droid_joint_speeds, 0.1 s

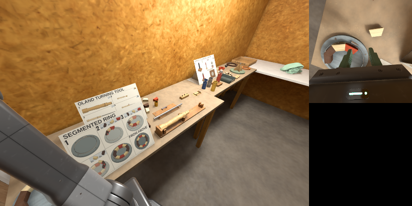R joints -36 35 89 0 55 0, 486 225 123, 0 0 -100, 58 -81 0, 44. Torso joints 453. Base. Camera -100 -52 689, 63 -49 -60, -61 -79 0

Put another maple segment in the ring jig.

[0.10, 0.06, -0.08, 0.01, 0.02, 0.67, 0.60, 0.000, 0.000, 0.000, 0.00]
